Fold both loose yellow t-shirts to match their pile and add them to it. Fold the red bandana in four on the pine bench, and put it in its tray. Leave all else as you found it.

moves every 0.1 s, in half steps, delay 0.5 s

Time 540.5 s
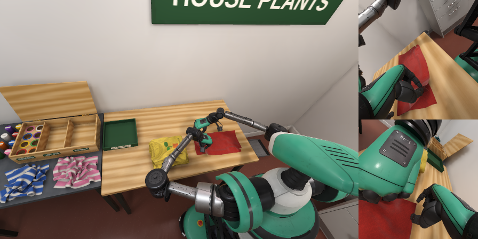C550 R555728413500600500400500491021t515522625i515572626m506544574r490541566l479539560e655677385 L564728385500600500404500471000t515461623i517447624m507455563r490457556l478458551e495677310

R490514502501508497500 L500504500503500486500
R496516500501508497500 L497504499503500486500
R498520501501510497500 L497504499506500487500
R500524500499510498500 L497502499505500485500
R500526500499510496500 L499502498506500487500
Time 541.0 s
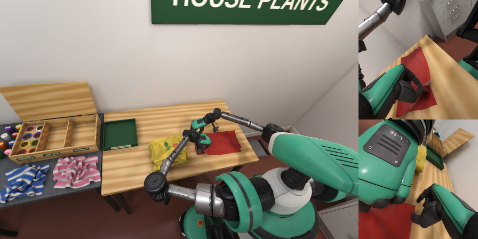C550 R551731414503600500400503496019t515523625i515571626m506544574r490541566l479539560e650677384 L564729385510599503405510471000t515461623i517447624m507455563r490457556l478458551e494678307

R500520500500510496500 L498502501503500492500
R499514498501508497500
L500500500
R500504500500502500500
hold
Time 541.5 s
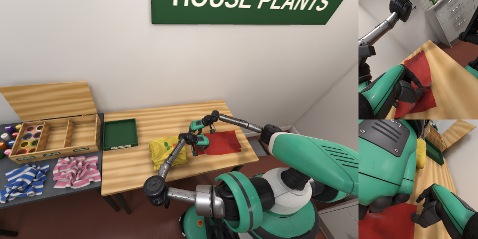C550 R550736415505600500400505504018t515524625i515570626m506544574r490541566l479539560e648678383 L564730385523597507407524472000t515461623i517447624m507455563r490457556l478458551e494679303

R502502499t500503499i500497499
Rt500507498i500493498m500500498r500500498l500500499
Rt501511497i501488497m500500497r500500497l501500497
Rt501512497i501488497m500500497
R503500501t501506499i501494499m500500497r500500497l501501497
R504498499t501507499i501494499m500500497r500500497l501501497e503492503
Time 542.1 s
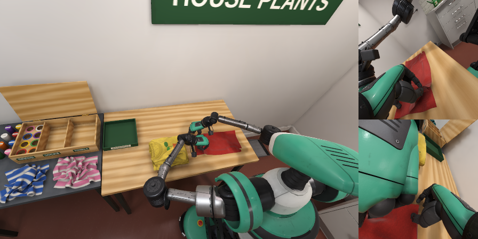C550 R550738414507600500401507509018t515524625i515569626m506544574r490541566l479539560e647678382 L564730385525597508408526472000t515461623i517447624m507455563r490457556l478458551e494680303

R504498499t500505499m500500497e506492504
R504498500t500505499i500495499m500500497r500500497l500500498
R506502500t500505499i500496499m500500497l500500498
Ri500496499m500500497r500501497l500500498
R504500500t500505499i501495499m500500497l500501498
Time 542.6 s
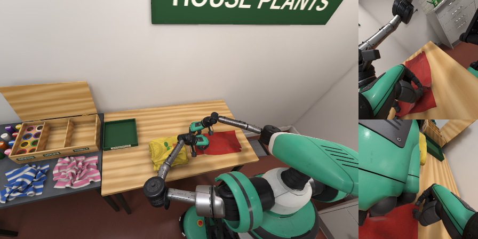C550 R550739414507600500401507509000t516536621i516557622m506544571r490540563l479539557e648679382 L564730385525597508408526472000t515461623i517447624m507455563r490457556l478458551e494680303

R506500500t500505499r500501498
Rt500506499i501494499m500501498l500501499
R504498499t500507498i501494498r499501498l500501499
R504500499i501493498
R504500499t500508497
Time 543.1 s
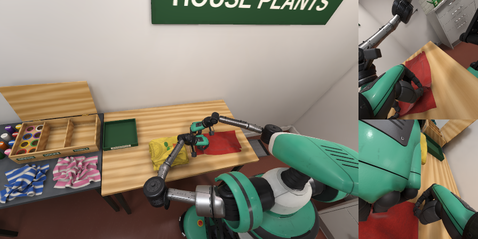C550 R551739414507600500401507509000t516540621i517554622m506544566r490541559l479540553e649678383 L564730385525597508408526472000t515461623i517447624m507455563r490457556l478458551e494680303

R504500499t500508498r500501499
Ri501493497
R504500500i501492497
Rt500508497
hold
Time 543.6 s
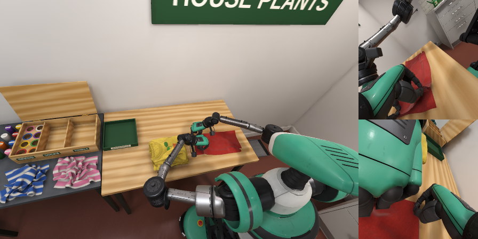C550 R552739414507600500401507509000t516540622i517553623m506545563r490542556l478542551e650678383 L564730385525597508408526472000t515461623i517447624m507455563r490457556l478458551e494680303

hold
Ri502491497
hold
hold
Rt501509497
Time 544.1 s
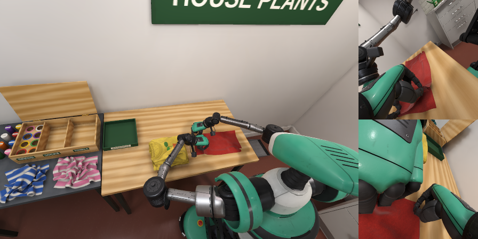C550 R553739414507600500401507509000t516541623i517553624m507545563r490543556l478542551e651678383 L564730385525597508408526472000t515461623i517447624m507455563r490457556l478458551e494680303

R500498500500498500500
R500496500500492504500t500509497
R502490499500488506500
R502486499500488506500t500509497i501491496
R502480499500486506500
R502480499500486506500
R502482499500490506500
hold
R500496500
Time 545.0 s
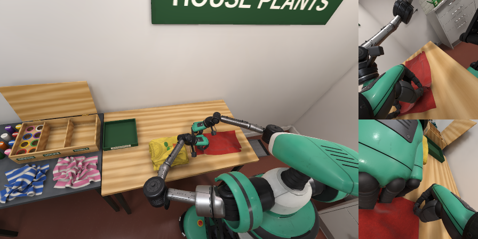C550 R553738414505600500400505504000t516541623i518552624m507545563r490543556l478542551e652679383 L564730385525597508408526472000t515461623i517447624m507455563r490457556l478458551e494680303

hold
hold
R501500502498496505500 L497498499496500510500
R501502502497492510500 L495498498493500520500
R503504503499490513500 L496498500492500527500
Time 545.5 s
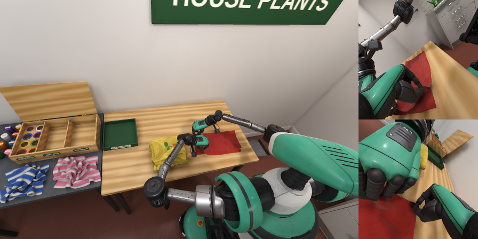C550 R553734414500600501400500495000t516541623i518552624m507545563r490543556l478542551e654679384 L564730385525597508408526472000t515461623i517447624m507455563r490457556l478458551e494680303

R503504501499492513500 L497500499492500527500
R501502502499492513500 L499500498492500527500
R501502502499492513500 L497500499492500527500e504488531
R503502501497490514500 L498500501492500527500
R503502501497490514500 L501500502492498527500
R503500501497492514500 L503502501492498527500
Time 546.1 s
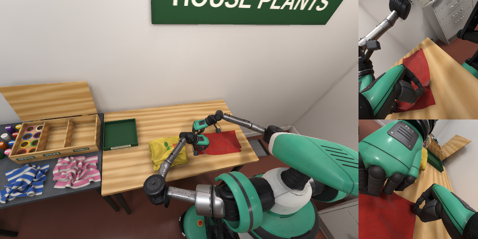C550 R553734414494600499401494491000t516541623i518552624m507545563r490543556l478542551e654681383 L562731385513599504405514471000t515461623i517447624m507455563r490457556l478458551e494678305

R503500501499492513500 L503502501492500527500
L503504501494500517500
R500500500 L505506502
L505510502
L507512501
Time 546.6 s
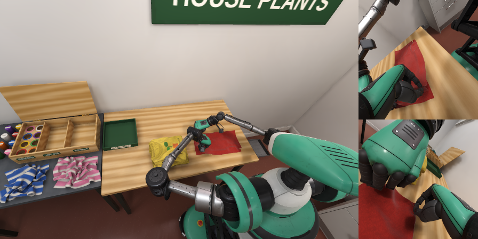C550 R553735415482598496403482483000t516541623i518552624m507545563r490543556l478542551e656685382 L561731384490599497405489471000t515461623i517447624m507455563r490457556l478458551e495676313

L508514503
L510514503
L508512503
L508512503
L505508502
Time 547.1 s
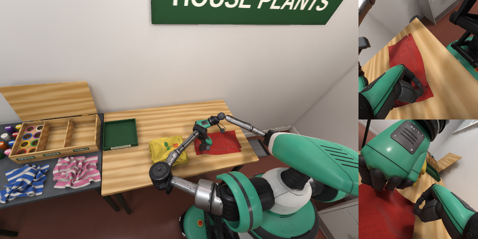C550 R553735415477597495405476480000t515541623i518551624m507545563r490543556l478542551e657687381 L561732385477597493407476471000t515461623i517447624m507455563r490457556l478458551e498677318

L504506500t501489496
Li501509497
L499500498499502503500t501490497
L496498500t501494498i501505498m500500502r500501502l500501501
L495498498t501500500i500498500m500503505r500502506l501502505
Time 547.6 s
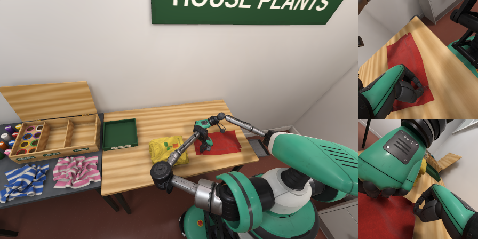C550 R553735415477597495405476480000t515541623i518551624m507545563r490543556l478542551e657687381 L563736386477597493407476471000t515461623i517447624m507455563r490457556l478458551e499678320

L493498499t500506501i499492501m500501509l501503506
L492498497501500502500m500501508l501502507
L493498499t499509501i498491501r500500502
L495498498499500503500t500504500i499497500r500500502
L493498499t500506500i499495500m500500502r500500502
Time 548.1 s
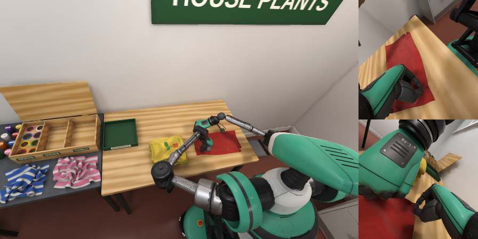C550 R553735415477597495405476480000t515541623i518551624m507545563r490543556l478542551e657687381 L564737386476597493407475472000t515461624i517447624m507455563r490458556l478458551e499679320

L495498498t501502500i500498500r500500502l500500501
L495498498t500506500i500494500r500500502
L497498499499500503500r500500502
hold
L500498500
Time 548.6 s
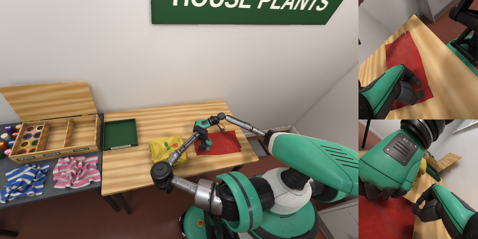C550 R553735415477597495405476480000t515541623i518551624m507545563r490543556l478542551e657687381 L562736385475597493408474472007t515469624i515437625m507457573r490459563l479461559e499678319

hold
hold
hold
L497502499504500490500
L495504498507500480500
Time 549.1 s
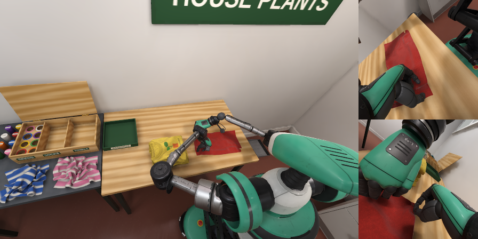C550 R553735415477597495405476480000t515541623i518551624m507545563r490543556l478542551e657687381 L561736385474596492408472472016t515475624i515432625m507457574r490459566l478461560e499678319

L492504497509500475500
L492504497509500475500
L492506497507500475500
L495506498506500476500
L497504499505500485500
L500504500
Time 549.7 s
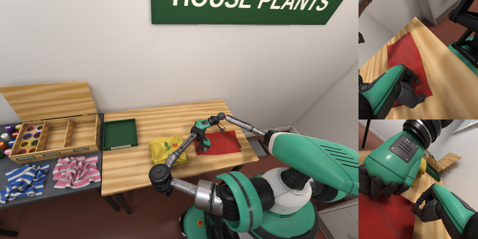C550 R553735415477597495405476480000t515541623i518551624m507545563r490543556l478542551e657687381 L560736385482598495406481472016t515475624i515431625m507457574r490459566l479461560e497678316

L500504500
L500504500i499499501
hold
Lt500499500i499500501
Lt501494499i501503499m500500499
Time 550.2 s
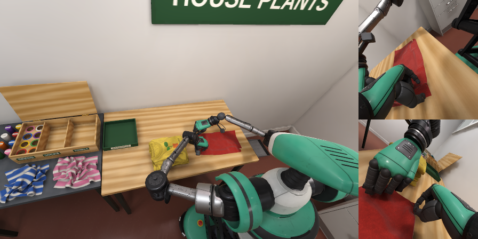C550 R553735415477597495405476480000t515541623i518551624m507545563r490543556l478542551e657687381 L560738385500600500404500471016t515475624i515432625m507457574r490459566l479461560e495679309

L500506500t500497500i500501500m499500500
Lt500497499i500504499
L500504500t500501501i500500501
Lt500497500i500502500
Lt501491498i501508498m500500497r500500497l501499498
Lt501487497i501511497
Lt501491498m501500497r500500497l501500497
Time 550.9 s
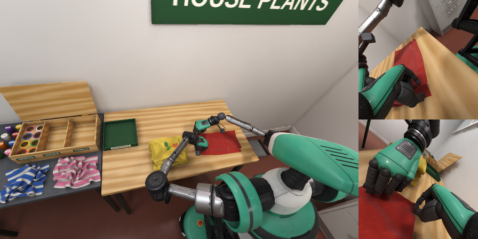C550 R553735415477597495405476480000t515541623i518551624m507545563r490543556l478542551e657687381 L560738385500600501404500471011t515472624i516434625m507457574r490459566l479461560e495679308

L502502499t500495499m501500497r500500497l501500497
Lt500496499i500504499m500500497
L504502500t500497499m500500497r500500497l500500498
L504502500t500496499m500500497r500500497l500500498
L504502500t501494499i501505499m500500497l500500498
